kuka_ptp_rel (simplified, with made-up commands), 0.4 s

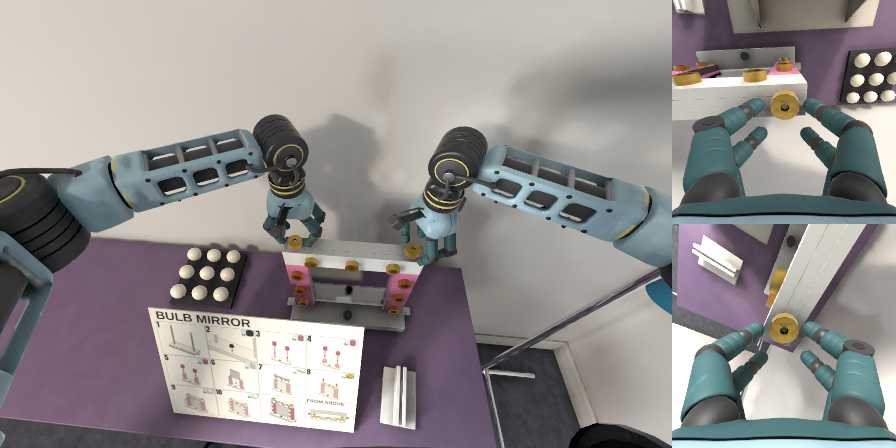R joints 71 51 -78 110 -102 91 -141, 443 -189 1064, 0 0 -100, 94 33 0, 39, tips 18 -28 131, 19 27 131, -19 27 131, -19 -27 131. L joints 81 25 -89 90 -98 87 144, 486 63 1063, 0 0 -100, 18 98 0, 39, tips 18 28 131, 19 -28 131, -19 -27 131, -19 27 131. Torso joints 853. Base. Head -2 52. Camera 130 -4 1546, 61 -2 -79, -4 -100 0

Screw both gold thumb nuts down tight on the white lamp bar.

R: PTP_REL {A1 0.36, A2 -0.44, A3 -0.55, A4 -0.57, A5 -0.22, A6 -0.60, A7 -13.71}
R: GRIP(39.0)
L: PTP_REL {A1 -0.54, A2 0.88, A3 0.61, A4 0.81, A5 -0.59, A6 0.42, A7 13.06}
